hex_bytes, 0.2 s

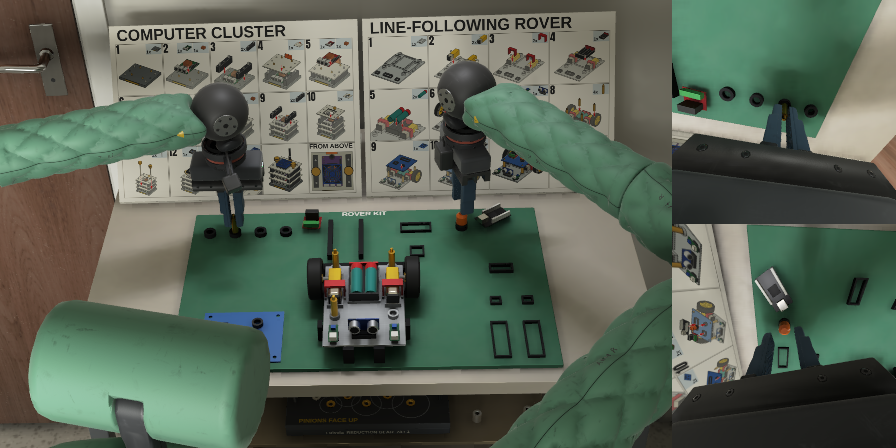R 155 1123 1416, 0 100 0, 24 0 -97, 30. L -218 1146 1418, 0 100 0, -100 0 2, 8. Camera 1190, -3 64 77, 100 4 0

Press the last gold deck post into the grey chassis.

800800800800800800BB07FF7FE784800800800FF4
